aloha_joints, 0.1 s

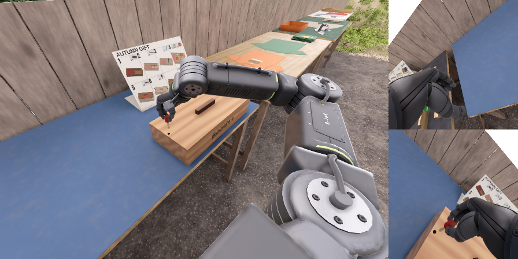R joints 89 72 -78 125 67 -71 48, 491 -254 171, 5 1 -100, 99 14 5, 10, tips 13 29 103, 20 52 105, 5 51 104, -9 36 47, -18 35 43. L joints 93 127 -72 139 82 -75 38, 283 458 192, 0 0 -100, -92 -40 0, 44, tips 13 -11 105, 17 -67 105, 3 -68 105, -11 -68 102, -24 -70 92. Torso joints 628. Base. Head -40 43. Camera 115 -53 504, 56 -47 -68, -64 -76 0
[1.619, 2.211, -1.256, 2.434, 1.433, -1.304, 0.660, 0.55, 0.013, -0.011, 0.105, 0.017, -0.067, 0.105, 0.003, -0.068, 0.105, -0.011, -0.068, 0.102, -0.024, -0.070, 0.092, 1.550, 1.261, -1.356, 2.180, 1.174, -1.241, 0.831, 0.12, 0.013, 0.029, 0.103, 0.020, 0.052, 0.105, 0.005, 0.051, 0.104, -0.009, 0.036, 0.047, -0.018, 0.035, 0.043, 0.628, 0.000, 0.000, 0.000, -0.701, 0.749]

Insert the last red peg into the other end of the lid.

[1.619, 2.211, -1.256, 2.434, 1.433, -1.304, 0.660, 0.55, 0.013, -0.011, 0.105, 0.017, -0.067, 0.105, 0.003, -0.068, 0.105, -0.011, -0.068, 0.102, -0.024, -0.070, 0.092, 1.519, 1.258, -1.372, 2.188, 1.137, -1.213, 0.846, 0.00, 0.015, 0.046, 0.097, 0.018, 0.042, 0.101, 0.005, 0.045, 0.101, -0.009, 0.036, 0.047, -0.018, 0.034, 0.044, 0.628, 0.000, 0.000, 0.000, -0.700, 0.749]
